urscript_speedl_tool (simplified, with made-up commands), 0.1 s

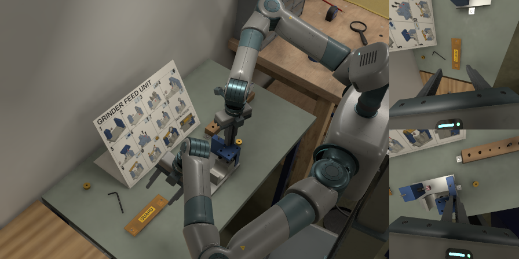R 184 1362 1125, 0 100 0, 85 0 52, 8. L -56 1298 851, -39 92 6, 81 37 -46, 77. Camera 1487, 3 76 65, 100 -4 0

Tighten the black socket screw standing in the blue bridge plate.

right: speedl(in_tool([-0.004, -0.004, 0.000, 0.01, -0.01, -1.24]), a=5)
right: rq_move(255)
left: speedl(in_tool([0.000, 0.000, 0.000, 0.00, 0.00, 0.00]), a=5)
left: rq_move(103)
